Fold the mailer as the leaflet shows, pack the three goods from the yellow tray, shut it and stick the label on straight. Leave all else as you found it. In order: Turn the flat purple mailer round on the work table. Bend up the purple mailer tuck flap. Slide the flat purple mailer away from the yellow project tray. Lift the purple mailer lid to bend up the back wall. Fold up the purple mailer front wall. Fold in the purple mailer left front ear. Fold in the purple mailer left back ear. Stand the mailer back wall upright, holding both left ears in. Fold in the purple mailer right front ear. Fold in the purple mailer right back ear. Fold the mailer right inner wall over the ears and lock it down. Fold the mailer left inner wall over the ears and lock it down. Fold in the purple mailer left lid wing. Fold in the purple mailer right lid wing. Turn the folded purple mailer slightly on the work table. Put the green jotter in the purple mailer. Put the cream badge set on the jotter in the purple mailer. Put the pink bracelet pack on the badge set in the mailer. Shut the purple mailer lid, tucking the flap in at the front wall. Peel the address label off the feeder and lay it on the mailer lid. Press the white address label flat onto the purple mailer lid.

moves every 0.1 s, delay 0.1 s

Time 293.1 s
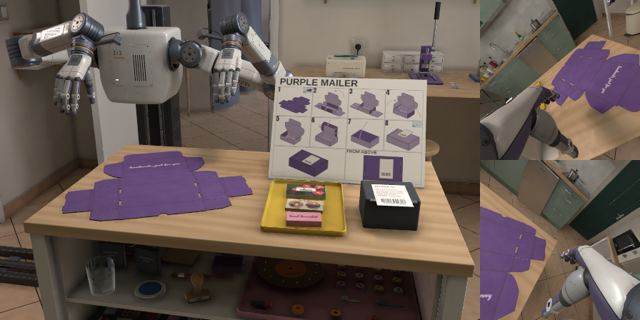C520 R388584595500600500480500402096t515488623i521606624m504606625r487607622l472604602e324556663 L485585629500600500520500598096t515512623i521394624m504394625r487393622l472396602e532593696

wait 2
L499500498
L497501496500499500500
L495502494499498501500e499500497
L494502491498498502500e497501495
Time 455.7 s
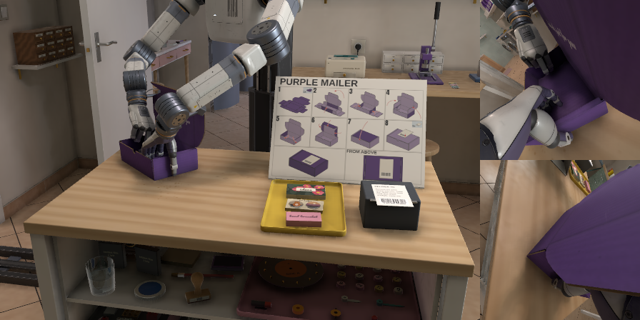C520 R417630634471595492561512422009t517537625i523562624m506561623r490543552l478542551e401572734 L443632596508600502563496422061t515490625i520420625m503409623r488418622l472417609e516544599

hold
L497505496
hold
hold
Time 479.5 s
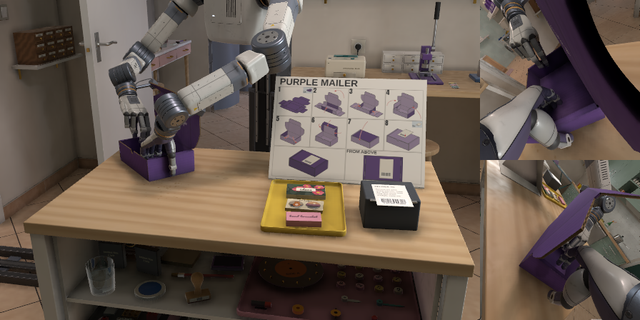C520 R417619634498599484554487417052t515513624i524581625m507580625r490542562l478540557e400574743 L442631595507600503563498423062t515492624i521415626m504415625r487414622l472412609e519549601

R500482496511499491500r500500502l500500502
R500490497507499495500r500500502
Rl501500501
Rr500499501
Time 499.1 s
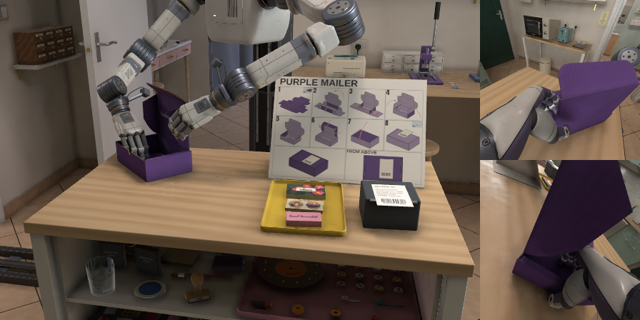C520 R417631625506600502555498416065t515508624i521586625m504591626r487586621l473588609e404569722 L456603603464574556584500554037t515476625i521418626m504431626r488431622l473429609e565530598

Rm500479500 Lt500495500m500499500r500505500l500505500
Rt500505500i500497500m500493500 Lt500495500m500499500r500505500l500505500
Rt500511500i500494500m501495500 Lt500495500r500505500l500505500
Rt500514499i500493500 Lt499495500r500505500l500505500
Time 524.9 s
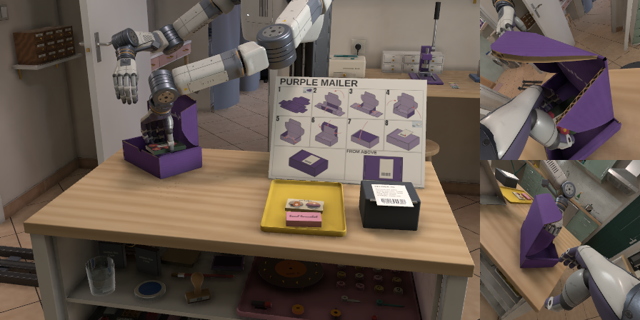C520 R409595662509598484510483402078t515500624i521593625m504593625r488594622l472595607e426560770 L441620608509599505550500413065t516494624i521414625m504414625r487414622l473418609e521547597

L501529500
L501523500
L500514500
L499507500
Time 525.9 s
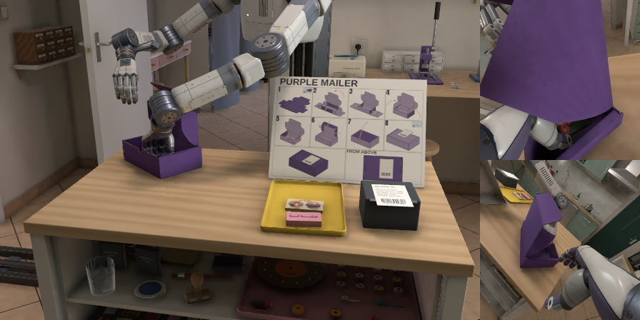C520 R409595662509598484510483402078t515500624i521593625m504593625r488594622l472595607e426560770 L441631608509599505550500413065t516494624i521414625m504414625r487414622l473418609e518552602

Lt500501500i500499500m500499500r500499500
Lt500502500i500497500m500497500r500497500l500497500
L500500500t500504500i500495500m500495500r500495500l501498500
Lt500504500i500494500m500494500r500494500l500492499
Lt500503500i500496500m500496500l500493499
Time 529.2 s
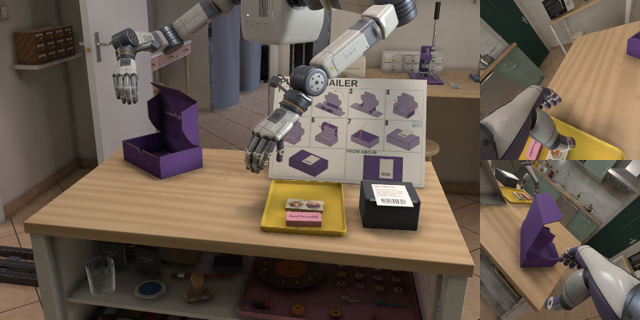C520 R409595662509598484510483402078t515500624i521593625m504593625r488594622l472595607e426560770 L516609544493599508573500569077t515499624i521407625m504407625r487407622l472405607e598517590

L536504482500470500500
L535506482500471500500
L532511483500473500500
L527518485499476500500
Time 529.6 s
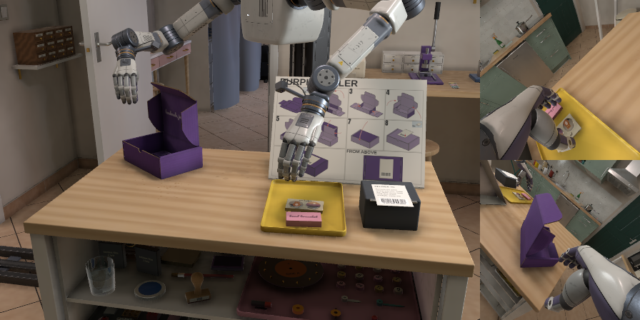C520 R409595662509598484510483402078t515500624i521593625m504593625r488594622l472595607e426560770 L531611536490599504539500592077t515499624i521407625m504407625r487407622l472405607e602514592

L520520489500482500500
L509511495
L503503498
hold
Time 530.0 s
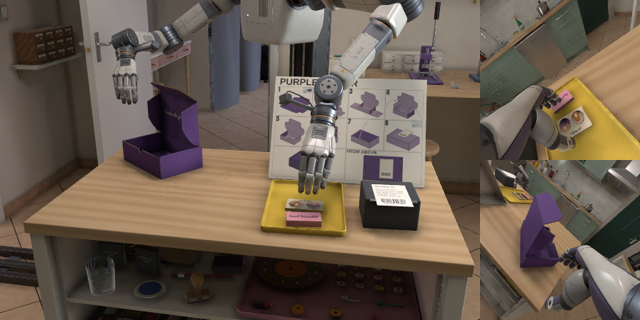C520 R409595662509598484510483402078t515500624i521593625m504593625r488594622l472595607e426560770 L537617534490599503524500597077t515499624i521407625m504407625r487407622l472405607e601516592

hold
L498512501499498500500t500495500i500505500m500505500r500505500l500503501
L497523501499496500500
L498528501t500499500i501500500m499500500l500504501
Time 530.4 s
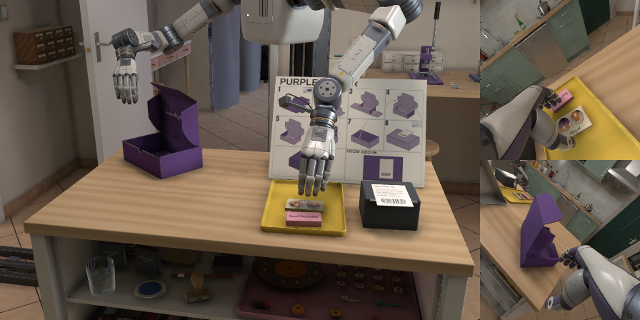C520 R409595662509598484510483402078t515500624i521593625m504593625r488594622l472595607e426560770 L536620534490599502522500598073t515497624i521410625m504410625r487409622l472407608e600517591

L500525500t500491500i500504500m500502500e489512496
L500519500t499500500i501500500m500501500e489509496
L500513500t500492500i500505500m500503500
L500509501t500502500i500499500m500501500
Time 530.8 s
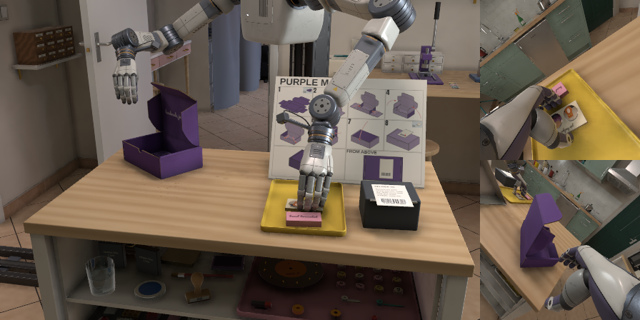C520 R409595662509598484510483402078t515500624i521593625m504593625r488594622l472595607e426560770 L536630534489599502520501598065t515492625i521413626m504412625r487411622l472410609e595523589

L500505500t500502500
hold
Lm500499500
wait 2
Lt500496500i500504500m500505500r500505500l500507501
hold
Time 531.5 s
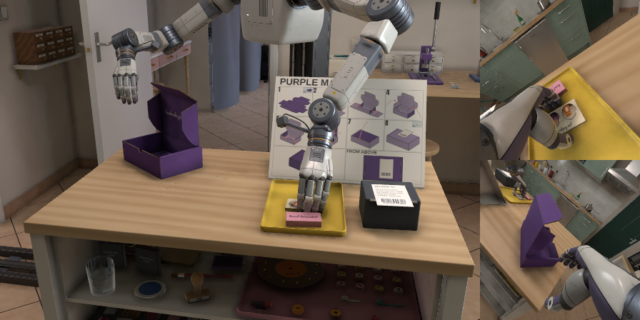C520 R409595662509598484510483402078t515500624i521593625m504593625r488594622l472595607e426560770 L536631534490599501520501598067t515494625i521412626m504413625r487411622l472410609e594524589

Lt500496500i500505500m500505500r500505500l500506500
Lt500496500i500505500m500505500r500505500l500504500
Lt500496500i500505500m500505500r500505500l500504500
Lt500496500i500505500m500505500r500505500l500505500
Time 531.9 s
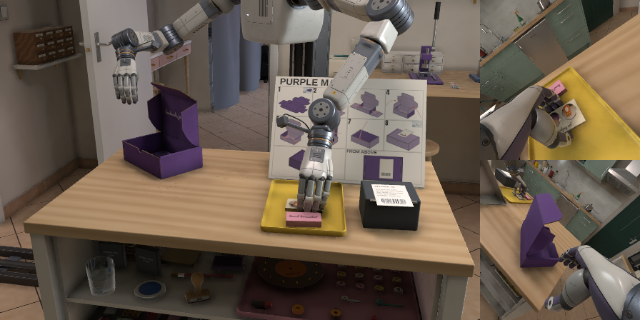C520 R409595662509598484510483402078t515500624i521593625m504593625r488594622l472595607e426560770 L536631534490599501520501598055t515489625i521419626m504419625r487419622l472419609e594524589

Lt500501500i500505500m500505500r500505500l500505500
Lt500500499i500501500m500499500r500505500l500502500
Lt500493500i500502500m499500500r500501500
Lt501484499i500504500m500501500r500501500
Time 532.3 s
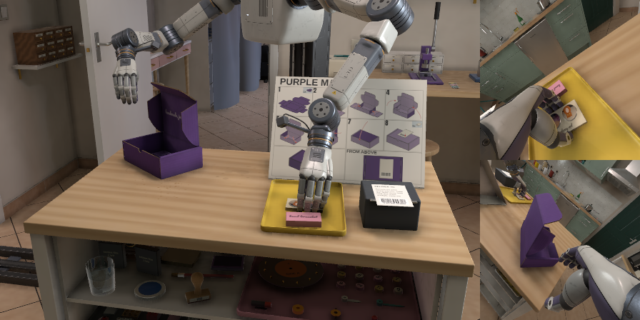C520 R409595662509598484510483402078t515500624i521593625m504593625r488594622l472595607e426560770 L536631534490599501520501598054t515490624i521422626m504421625r487423622l472424609e594524589

Lt501482499i500507499m500503500r500503499
Lt500485498i500509498m500504499
L500500500t500484498i500512498m500507499l500503500
L501497500501500500500i500511499
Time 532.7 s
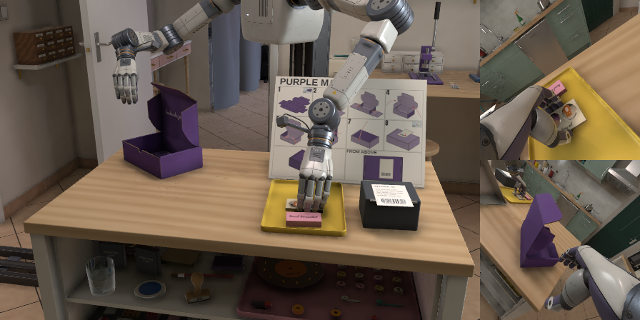C520 R409595662509598484510483402078t515500624i521593625m504593625r488594622l472595607e426560770 L536631534490599501520501598051t516487625i521421625m504421625r487422622l472423609e594524589

L501490500l500502500
L500481499m500505499
L500472499
L500464500
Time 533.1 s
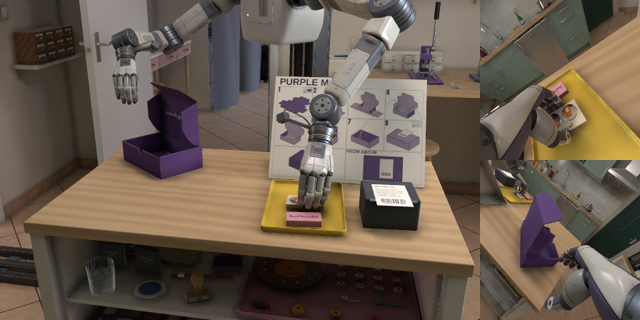C520 R409595662509598484510483402078t515500624i521593625m504593625r488594622l472595607e426560770 L536627534490599502520500598050t516487625i521422626m504423625r487423621l473426609e596521589

L500469500
L500484500t499482497
hold
hold
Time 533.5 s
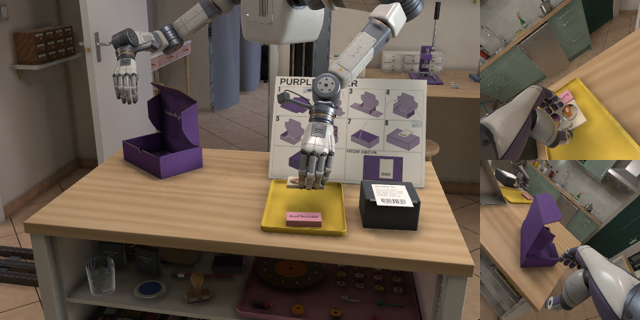C520 R409595662509598484510483402078t515500624i521593625m504593625r488594622l472595607e426560770 L536616534490599502520500598050t516487625i521422626m504422625r487423621l473426609e601516591

hold
hold
L492485504500507500500
L483473508500514500500
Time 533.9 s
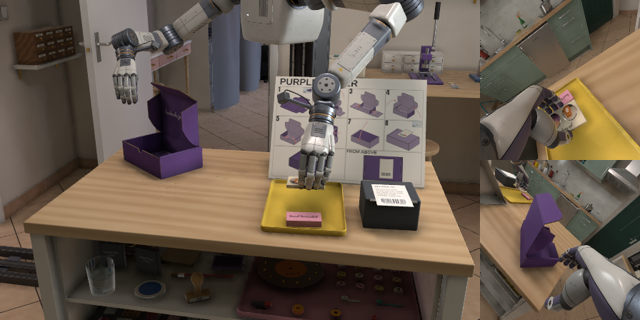C520 R409595662509598484510483402078t515500624i521593625m504593625r488594622l472595607e426560770 L536615534490599503521500598050t515487625i521423626m504422625r487423621l473426609e601515592

L476475512500520500500
L470485516501524500500
L466493517501528500500
L464498517500530500500
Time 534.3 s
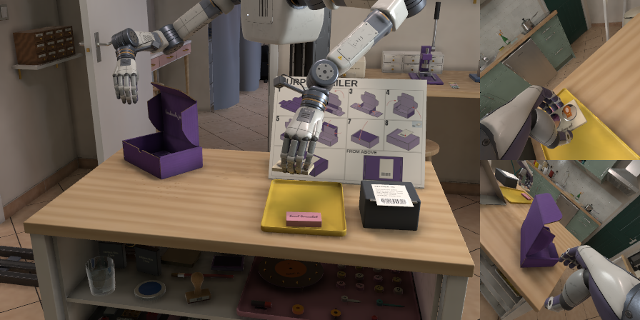C520 R409595662509598484510483402078t515500624i521593625m504593625r488594622l472595607e426560770 L527607539491599505546499589050t515487625i521423626m504422625r487423621l473426609e602513592

L463499518500531500500
L463498518500532500500
L463498519500532500500
L463499519500531501500
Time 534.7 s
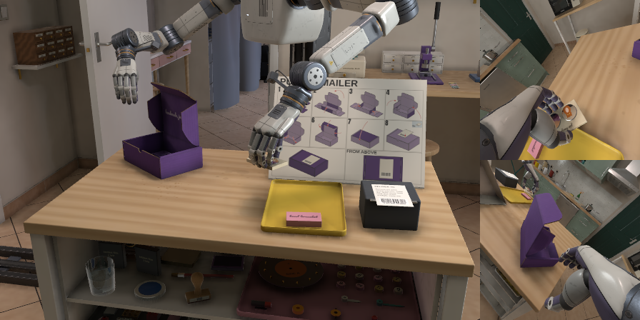C520 R409595662509598484510483402078t515500624i521593625m504593625r488594622l472595607e426560770 L509606547495599510583499555050t515487625i521423626m504422625r487423621l473426609e594519588

L462500520500531501500
L463500519500531500500
L462500519500532500500e464517492
L463500519500532501500e461516493
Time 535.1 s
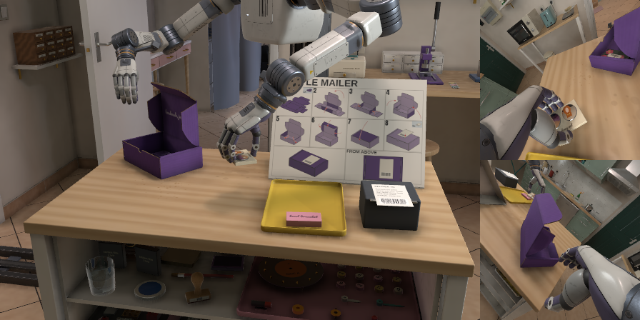C520 R409595662509598484510483402078t515500624i521593625m504593625r488594622l472595607e426560770 L493606554499599511599499513050t515487625i521423626m504422625r487423621l473426609e582527585

L463500519500531501500
L463501519500530500500
L463501519500531500500
R500500500 L463501519500531500500
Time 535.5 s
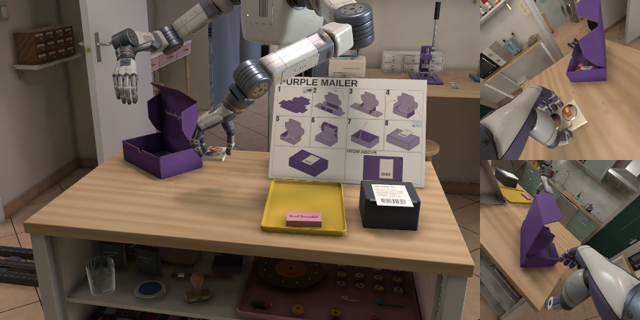C520 R409595662509598484510483402078t515500624i521593625m504593625r488594622l472595607e426560770 L479606561503599511596500473050t515487625i521423626m504422625r487423621l473426609e568533583

L463501519499531500500
L462500520499531500500
L463501522500528500500
L463502526500525500500e439500521
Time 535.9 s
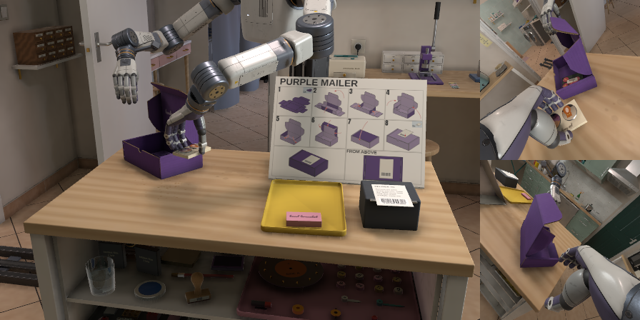C520 R409595662509598484510483402078t515500624i521593625m504593625r488594622l472595607e426560770 L463606569507599508575500433050t515487625i521423626m504422625r487423621l473426609e542538585

L464504533500519500500e450499522
L465505539500513500500e460502521
L466507547500507500500e472505518
L468507550499503500500e482506514
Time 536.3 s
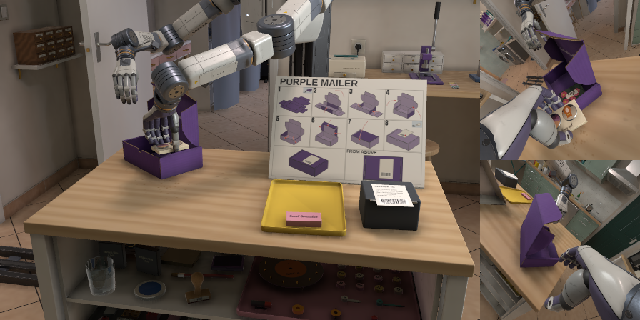C520 R409595662509598484510483402078t515500624i521593625m504593625r488594622l472595607e426560770 L447608582509599507552501415050t515487625i521423626m504422625r487423621l473426609e520539594

L481507549e498507504
L496507544e513506495
L510507532
L514508520
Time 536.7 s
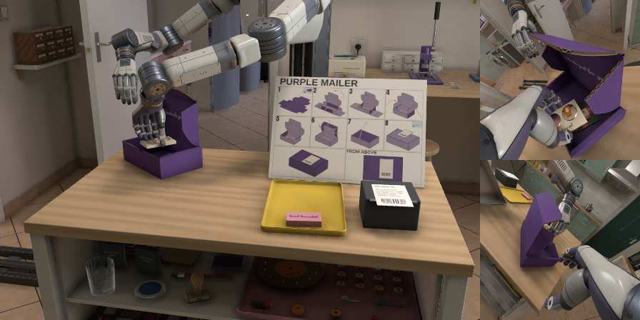C520 R409595662509598484510483402078t515500624i521593625m504593625r488594622l472595607e426560770 L438611604510599505549499413050t515487625i521423626m504422625r487423621l473426609e519542595

L511512510
L504516504
L500520500
L499523500
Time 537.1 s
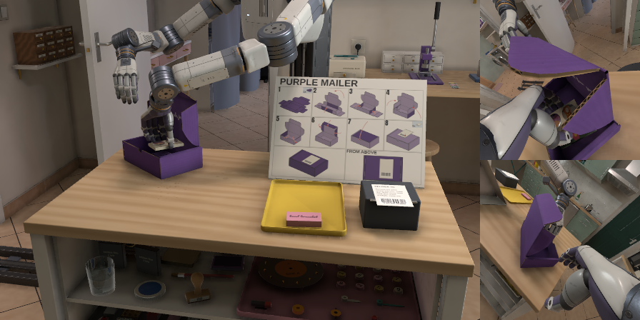C520 R410595662509598484510483402078t515500624i521593625m504593625r488594622l472595607e426560770 L442616608510599505550500413050t515487625i521423626m504422625r487423621l473426609e522545595

L501524500
L500521500
L500515500
L500509500
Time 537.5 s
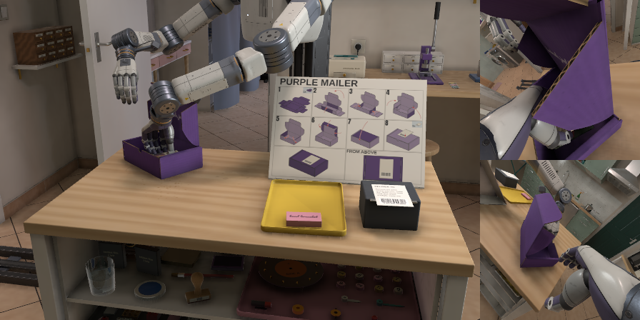C520 R409595662509598484510483402078t515500624i521593625m504593625r488594622l472595607e426560770 L442626608510599506550500413050t515487625i521423626m504422625r487423621l473426609e519550599

L500505500i499509499m501505499r501502500
L500503500
hold
hold
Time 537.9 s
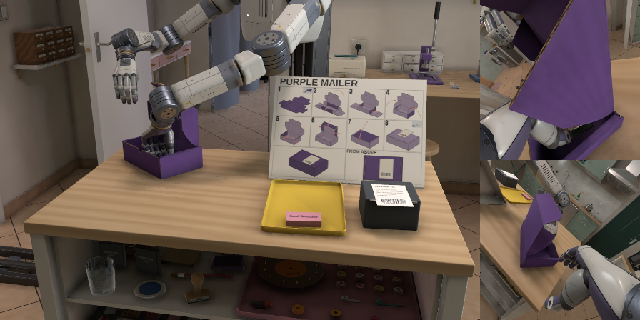C520 R409595662509598484510483402078t515500624i521593625m504593625r488594622l472595607e426560770 L442628608510599506550500413050t515487624i521422626m504422625r488423622l473426609e519550600

hold
L500500500t499491499i500505499m500503499r500501500
Lt500501500i500501500m500501500r499500500
Lt500502500i500498500m500498500r500498500l500498500
Lt500503500i500495500m500495500r500495500l500495500
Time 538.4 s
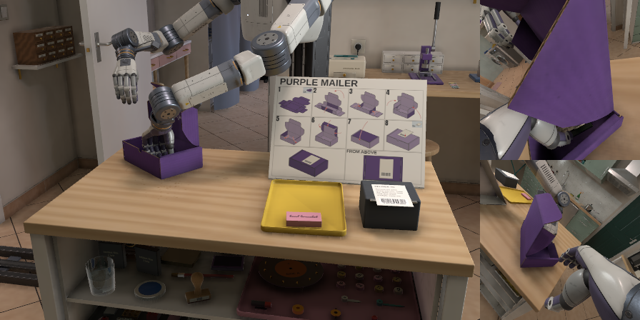C520 R409595662509598484510483402078t515500624i521593625m504593625r488594622l472595607e426560770 L442628608510599505550500413053t515489624i521422626m504422625r487422622l473426609e519550600

Lt500505500i500492500m500492500r500492500l500487500
Lt500503500m500494500r500494500l500489500
Lt500501500i500497500m500497500
Lt500499500l500498500
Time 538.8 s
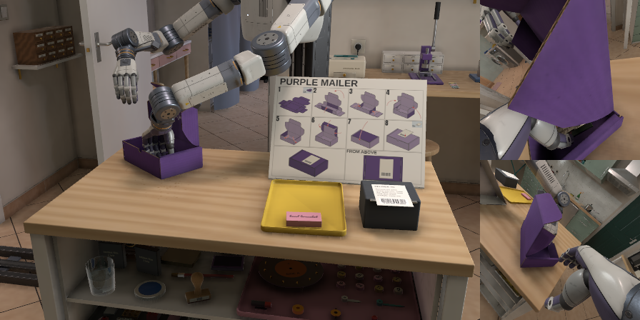C520 R409595662509598484510483402078t515500624i521593625m504593625r488594622l472595607e426560770 L442628608510599505550500413064t515493624i521414626m504415625r487415622l472413609e519550600

L500488497
L498467491t500499500e506483488
L498456481500500501500e506476484
L501460471
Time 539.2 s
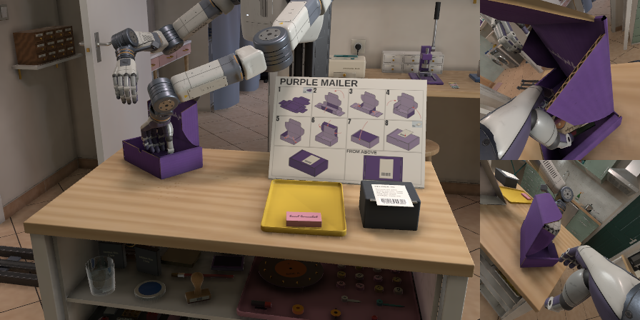C520 R409595662509598484510483402078t515500624i521593625m504593625r488594622l472595607e426560770 L441617604509599505550500413063t515492624i521414626m504414625r488415622l472412609e521544596

L506472461
L510481451
L517489448500498500500
L524493450500494500500
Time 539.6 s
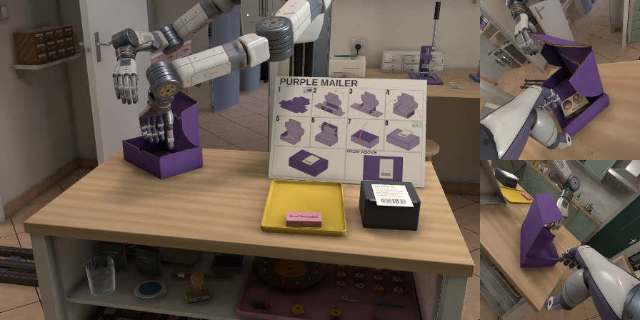C520 R409595662509598484510483402078t515500624i521593625m504593625r488594622l472595607e426560770 L445608588508599506550501413063t515492624i521414626m504414625r488415622l472412609e521540594

L529497455500489499500e521494488
L532498461500484499500e533496484
L532499466500478500500e546497481
L532501472500474500500e554497483
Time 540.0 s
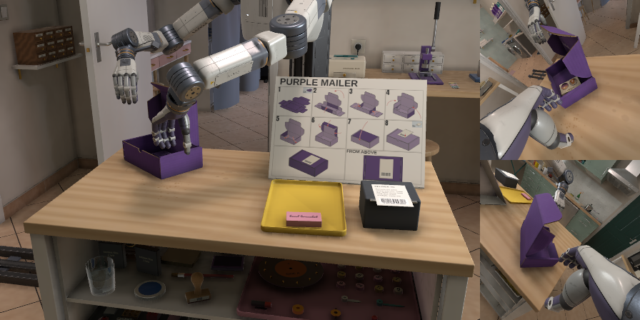C520 R409595662509598484510483402078t515500624i521593625m504593625r488594622l472595607e426560770 L459606568507599508569501428063t515492624i521414626m504414625r488415622l472412609e535538587

L532501474500471500500
L533501475500470500500
L533501475500470500500
L532500475500471500500
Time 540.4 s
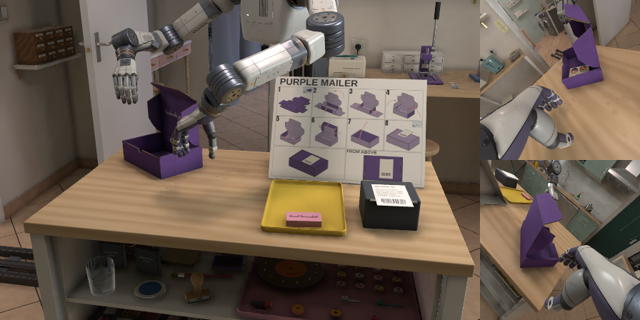C520 R409595662509598484510483402078t515500624i521593625m504593625r488594622l472595607e426560770 L472607559504599510591500458063t515492624i521414626m504414625r488415622l472412609e552537584

L532501475500471500500
L533501475500470500500
L533501475500470500500e537482501
L532501475500471500500
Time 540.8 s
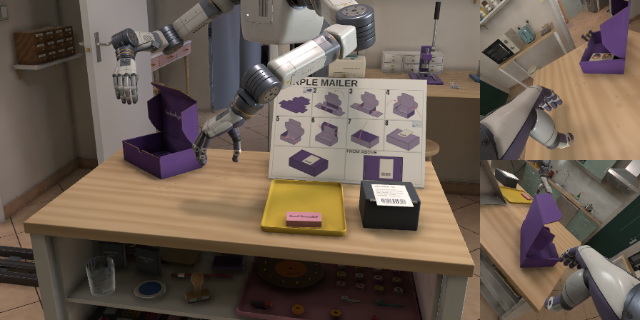C520 R409595662509598484510483402078t515500624i521593625m504593625r488594622l472595607e426560770 L488607548499599511600500506063t515492624i521414626m504414625r488415622l472412609e575530584

L532501475500470500500
L533503475500470500500
L533503475500470500500
L533503475500470500500
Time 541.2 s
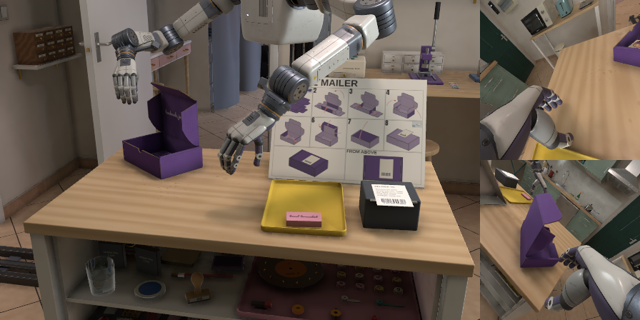C520 R409595662509598484510483402078t515500624i521593625m504593625r488594622l472595607e426560770 L502608537495599510588500548063t515492624i521414626m504414625r488415622l472412609e586524585

L532503476500471500500
L532503475500470499500
L531502475500470499500
L531502475500470500500
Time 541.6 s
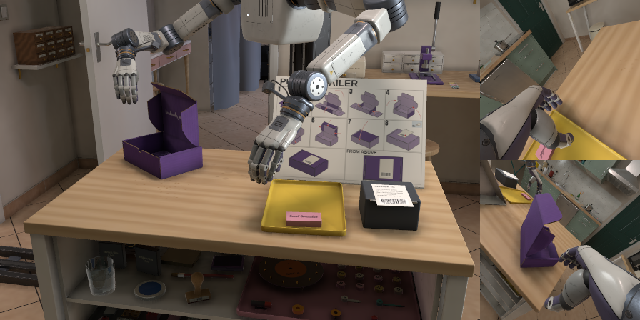C520 R409595662509598484510483402078t515500624i521593625m504593625r488594622l472595607e426560770 L516609527492599507559500581063t515492624i521414626m504414625r488415622l472412609e591521587

L532504475500471500500
L531507476500471500500
L528512478500474500500
L523519482500478500500
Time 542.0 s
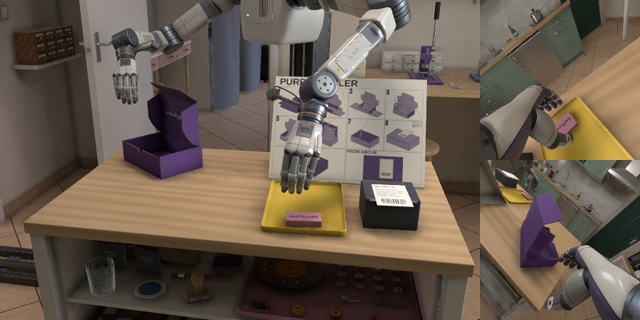C520 R409595662509598484510483402078t515500624i521593625m504593625r488594622l472595607e426560770 L529612517490599503522499597063t515492624i521414626m504414625r488415622l472412609e592521588

L516518487500485500500
L507510494499493500500
hold
hold
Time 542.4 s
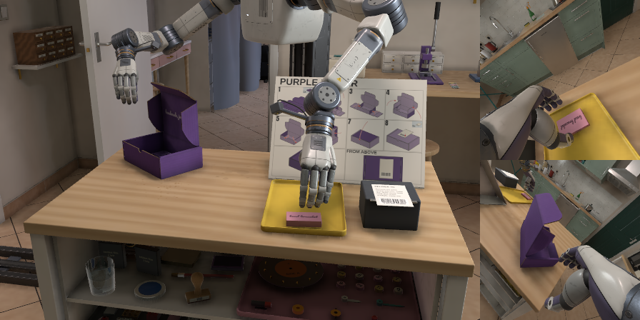C520 R409595662509598484510483402078t515500624i521593625m504593625r488594622l472595607e426560770 L533617514489599501508500600063t515492624i521414626m504414625r488415622l472412609e590524587

hold
L499512500501501499500t500497500m500501500r500502500l500503500
L498523500t501487500i500505500m500503500
L499528500500501499500t500496500i500501500m500501500
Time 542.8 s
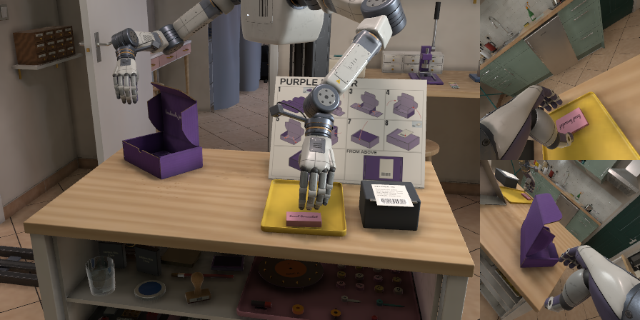C520 R409595662509598484510483402078t515500624i521593625m504593625r488594622l472595607e426560770 L533620514490599502509499600061t515490624i521414626m504415625r488415622l473414610e589525587

L500524500t501486498i500508499m500505499
L501519501t500505500i500500499m500501500e491509499
L500513500i500499500e492505499
L500509500t499509500
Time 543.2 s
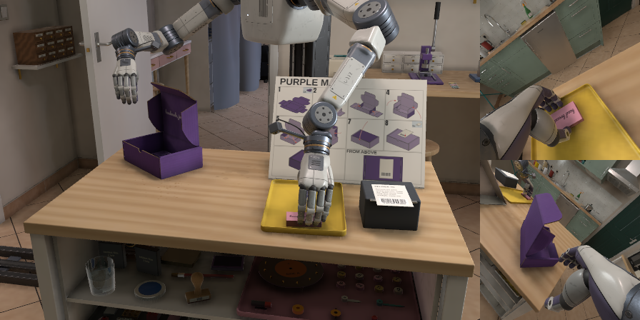C520 R409595662509598484510483402078t515500624i521593625m504593625r488594622l472595607e426560770 L533630514490600501510500600049t516483624i521419625m504418625r488416622l473415609e585530586

L500505500
Lt500501500
L500501500
hold
hold
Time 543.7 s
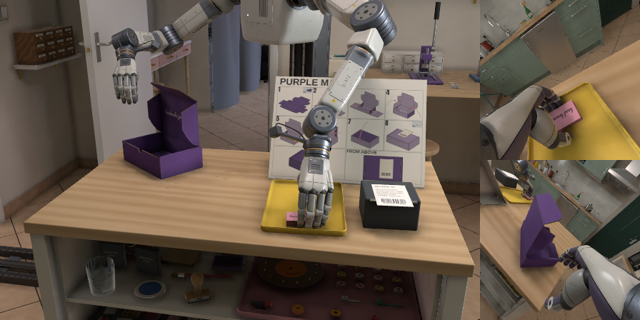C520 R409595662509598484510483402078t515500624i521593625m504593625r488594622l472595607e426560770 L533631514490600501510500600057t515489624i521417626m504418625r488416622l473415609e583531586

Lt500495500i500505500m500505500r500505500l500504500
hold
Lt500495500i500505500r500505500l500504500
Lt500496500i500505500m500504500r500505500l500504500
L500501500t500496500i500505500m500504500r500505500l500504500
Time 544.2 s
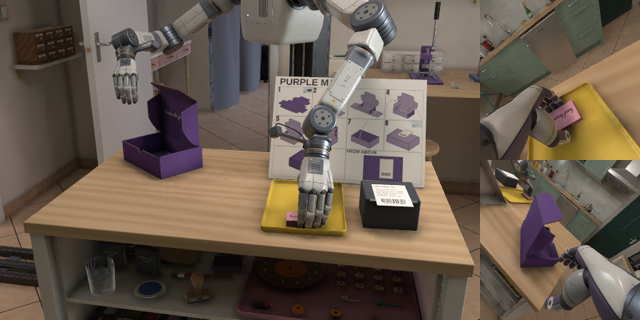C520 R409595662509598484510483402078t515500624i521593625m504593625r488594622l472595607e426560770 L533631514490600501510500600046t515483624i521423626m504422625r488422622l473420609e583531586

Lt500496500i500506500m500504500r500505500l500504500
Lt500501500i500501500m500504501r500505500l500504500
Lm500504501r500501500l500504500
Lm500505501l500504500
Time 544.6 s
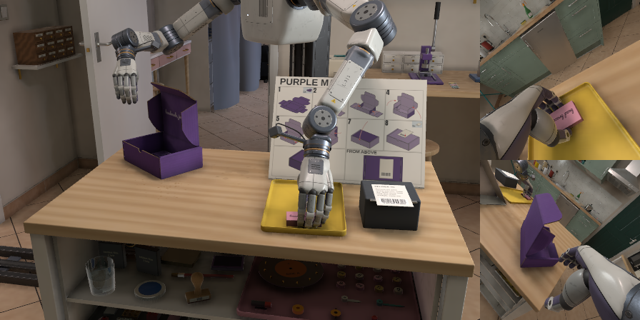C520 R409595662509598484510483402078t515500624i521593625m504593625r488594622l472595607e426560770 L533631514490600501510500600044t515484625i521425626m504426626r488427622l473426609e583531586

Lm500505500l500504500
Lt500495499i500503499m500501499r500501500l500504500
Lt500488499i500506499m500502499
Lt501482497i500509498m500503498r500502499
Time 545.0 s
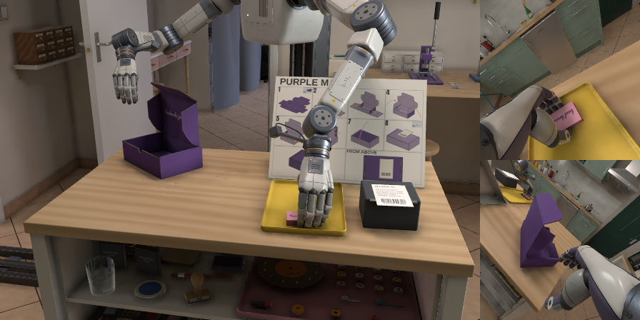C520 R409595662509598484510483402078t515500624i521593625m504593625r488594622l472595607e426560770 L533631514490600501510500600042t515484624i521427625m504427625r488427622l473430609e583531586

Lm500504499r500503499
L500500500t501484497i500509499m500506499
L500497499501500501500t500484497r500502500
L501490499
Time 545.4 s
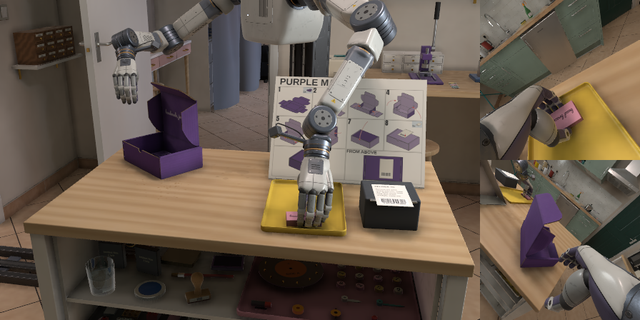C520 R409595662509598484510483402078t515500624i521593625m504593625r488594622l472595607e426560770 L533631514490600501510500600040t516482624i521427625m504427625r487428621l473430609e583531586

L501481499
L501471499
L499463500
L500468500
